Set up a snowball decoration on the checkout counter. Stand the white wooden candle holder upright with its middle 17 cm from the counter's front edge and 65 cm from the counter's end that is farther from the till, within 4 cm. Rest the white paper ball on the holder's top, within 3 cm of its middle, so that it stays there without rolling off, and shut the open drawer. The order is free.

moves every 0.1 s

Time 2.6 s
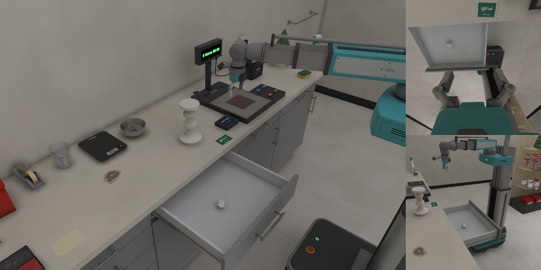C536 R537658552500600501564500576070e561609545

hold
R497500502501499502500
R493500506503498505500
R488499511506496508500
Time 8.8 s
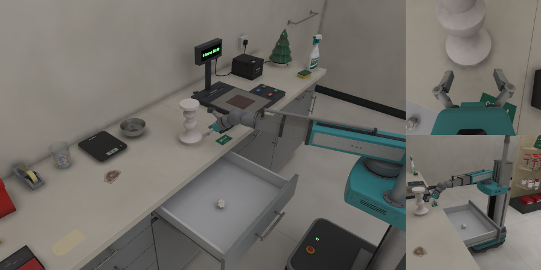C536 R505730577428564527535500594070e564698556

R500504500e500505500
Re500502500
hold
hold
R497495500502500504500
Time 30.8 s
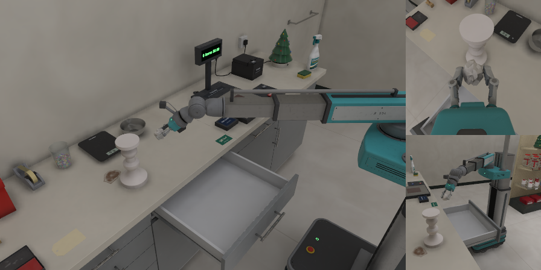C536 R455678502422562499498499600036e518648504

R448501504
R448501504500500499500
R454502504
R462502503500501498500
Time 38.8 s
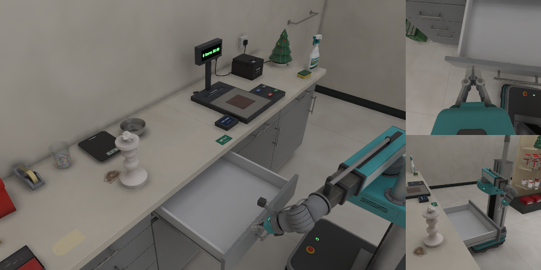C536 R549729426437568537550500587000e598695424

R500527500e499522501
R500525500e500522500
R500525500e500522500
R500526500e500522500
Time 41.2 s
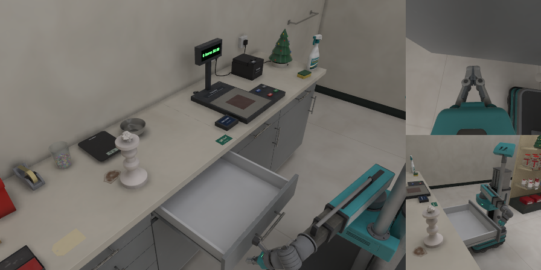C536 R548781426436567537550500586000e598748424

hold
hold
R494500505
R486500511
R482500515
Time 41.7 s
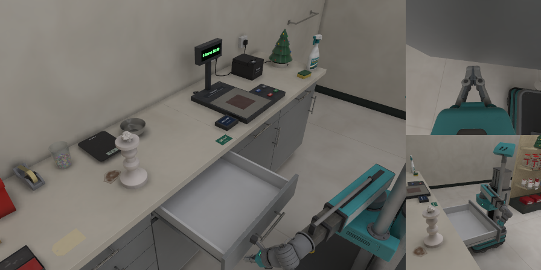C536 R546781429436567537550500586000e596748426

R480500517
R475500522
R465500530
R460500535
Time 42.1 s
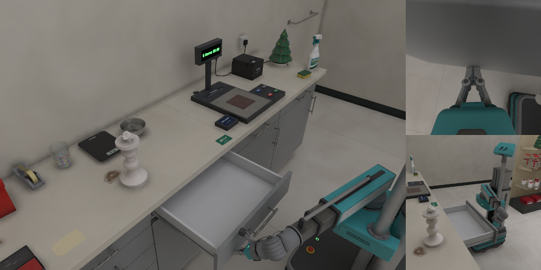C536 R535781438436567537550500587000e586748433

R458500536
R457500537
R458500536
R458500536
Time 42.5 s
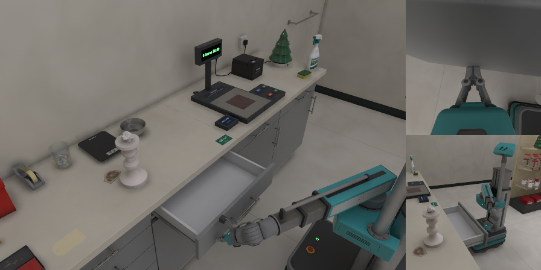C536 R516781453436567537550500587000e570748446

R458500536
R458500537
R458500537
R458500536
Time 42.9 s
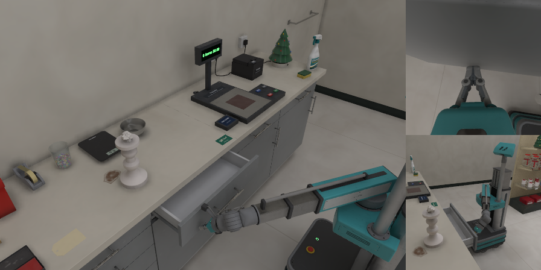C536 R498781469436567537550500587000e552748459

R458500536
R458500536
R458500536
R460500534
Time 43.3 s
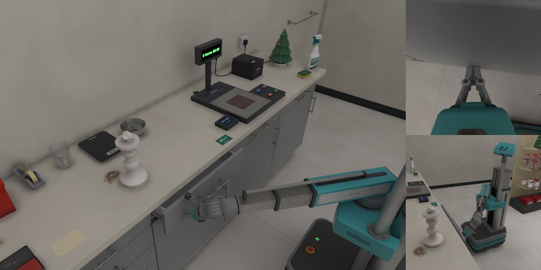C536 R480781484436567537550500587000e535748472

R463500531
R471500525
R480500517
R488500511
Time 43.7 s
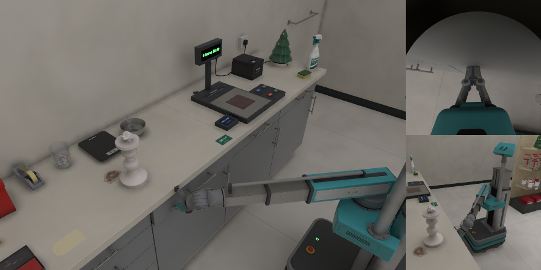C536 R467781495436567537550499586000e522748481

R491500507
R495500504
R499499501
R501499500
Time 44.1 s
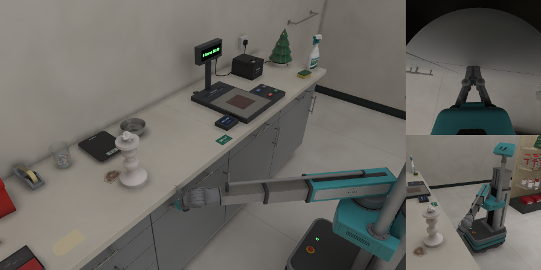C536 R464781497436567538550499586000e520748483

hold
R502500499
R508500493
R516499486500500500540
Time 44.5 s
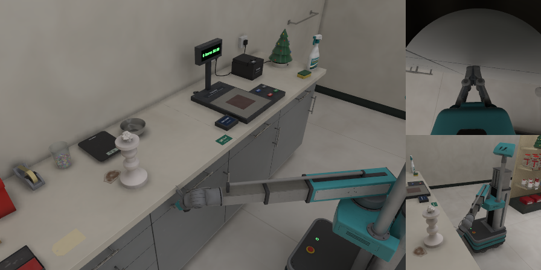C536 R466781496436567538550499586000e521748482

R526499478500500500540
R532500472500500500540
R534500471500500500540
R531500473500500500540
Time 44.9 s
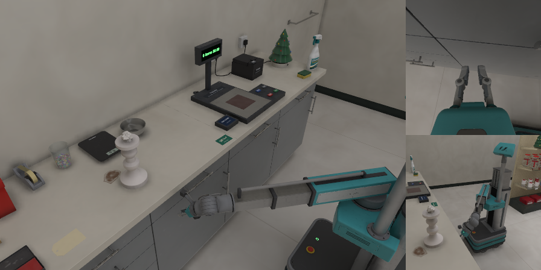C536 R479781485436567538550500587021e534748472

R524500480500500500540
R516500486500500500540
R508500493500500500532
hold
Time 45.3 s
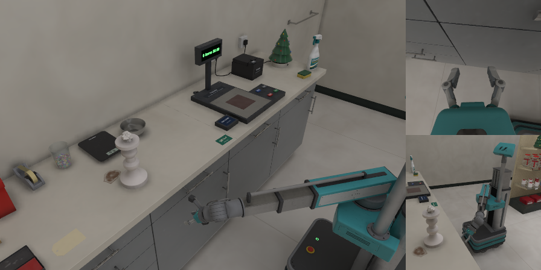C536 R486781479436567538550499586055e541748467

hold
hold
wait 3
R499500500
hold
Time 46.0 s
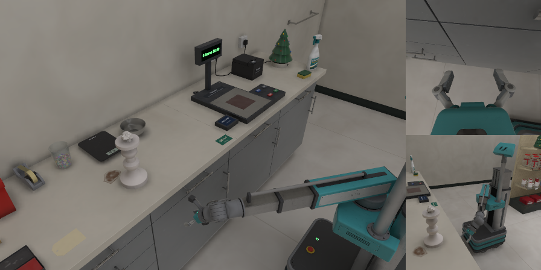C536 R486781479436567538550500586070e541748467

hold
hold
hold
hold
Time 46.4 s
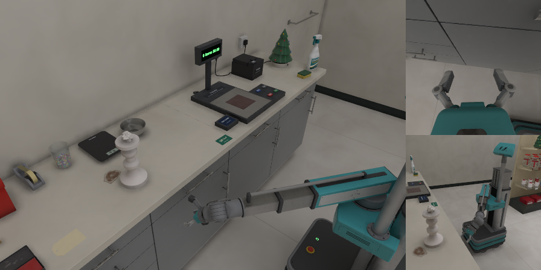C536 R486781479436567538550500586070e541748467

hold
hold
hold
hold
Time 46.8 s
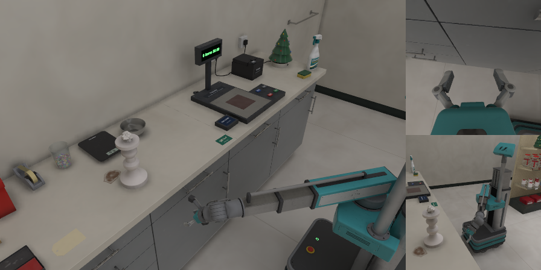C536 R486781479436567538550500586070e541748467

done
